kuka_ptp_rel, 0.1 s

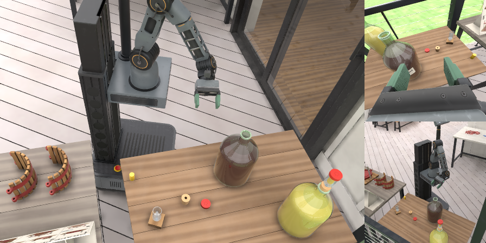R joints 14 7 139 -96 61 -39, 362 -247 1008, 11 -93 -36, -99 -14 4, 77. Torso joints 463. Base. Camera 231 -1204 2057, 2 63 -78, 99 7 9

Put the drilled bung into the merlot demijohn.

PTP_REL {A1 3.80, A2 2.87, A3 -2.12, A4 -2.32, A5 -2.32, A6 1.35}
GRIP(61.0)
